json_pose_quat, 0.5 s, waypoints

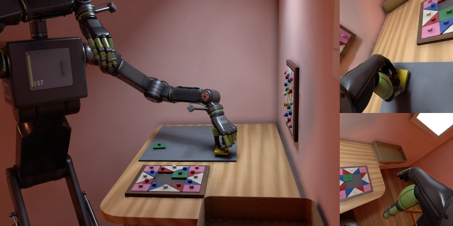R 420 76 1197, 0 0 -100, 100 0 0, 96, tips 15 -12 123, 21 106 124, 4 106 125, -13 107 122, -28 104 102. L 443 530 807, -1 0 -100, -99 14 1, 2, tips 18 -33 106, 18 -58 108, 7 -44 71, -10 -40 63, -21 -40 56. Base. Camera 1556 -438 1311, -81 54 -23, 56 83 -6
{"right": {"position": [0.420, 0.076, 1.197], "rotation": [0.000, 0.707, 0.707, -0.001], "gripper": 0.096, "thumb": [0.015, -0.012, 0.123], "index": [0.021, 0.106, 0.124], "middle": [0.004, 0.106, 0.125], "ring": [-0.013, 0.107, 0.122], "little": [-0.028, 0.104, 0.102]}, "left": {"position": [0.443, 0.530, 0.807], "rotation": [0.003, 0.655, -0.756, -0.004], "gripper": 0.002, "thumb": [0.018, -0.033, 0.106], "index": [0.018, -0.058, 0.108], "middle": [0.007, -0.044, 0.071], "ring": [-0.010, -0.040, 0.063], "little": [-0.021, -0.040, 0.056]}, "base": [0.000, 0.000, 0.000]}

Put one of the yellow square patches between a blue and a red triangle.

{"left": {"position": [0.473, 0.446, 0.836], "rotation": [0.003, 0.670, -0.742, -0.004], "gripper": 0.000, "thumb": [0.018, -0.037, 0.105], "index": [0.019, -0.053, 0.105], "middle": [0.007, -0.044, 0.065], "ring": [-0.009, -0.040, 0.058], "little": [-0.021, -0.040, 0.052]}}
